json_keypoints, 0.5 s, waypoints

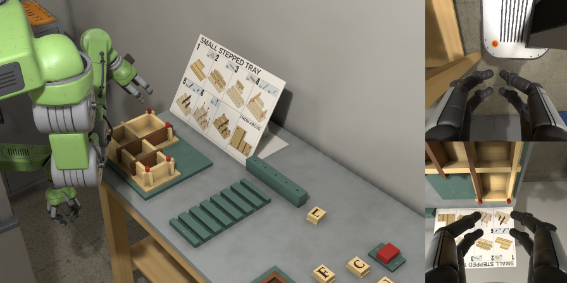R 448 202 1009, 51 6 -86, -10 99 1, 50, tips 18 -33 146, 18 33 147, -18 33 146, -18 -33 147. L 134 195 631, 0 0 -100, -100 0 0, 9, tips 18 13 147, 18 -12 146, -18 -12 147, -18 13 146. Base. Camera -231 -1192 1980, 45 65 -61, 82 -57 0
{"right": {"points": [386.9, 193.9, 1111.5, 451.6, 166.6, 1008.0, 444.5, 236.5, 1009.0], "thumb": [18.4, -33.2, 146.5], "index": [18.4, 33.1, 146.8], "middle": [-18.4, 32.8, 146.4], "ring": [-18.4, -32.9, 146.8]}, "left": {"points": [134.3, 194.8, 750.7, 119.5, 194.6, 630.7, 148.9, 194.7, 630.7], "thumb": [18.4, 13.0, 146.7], "index": [18.4, -12.4, 146.3], "middle": [-18.4, -12.4, 146.6], "ring": [-18.4, 12.9, 146.4]}, "base": [0.0, 0.0, 0.000]}

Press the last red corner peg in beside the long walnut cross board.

{"right": {"points": [301.1, 128.1, 1128.0, 361.5, 98.3, 1022.6, 355.2, 168.4, 1022.7], "thumb": [18.1, -33.8, 146.4], "middle": [-18.4, 32.9, 146.4]}, "left": {"points": [134.2, 194.9, 750.5, 119.4, 194.8, 630.5, 149.0, 194.9, 630.5], "thumb": [18.4, 12.9, 146.7], "index": [18.4, -12.7, 146.4], "middle": [-18.4, -12.7, 146.7], "ring": [-18.4, 12.5, 147.0]}, "base": [0.1, -0.1, 0.000]}
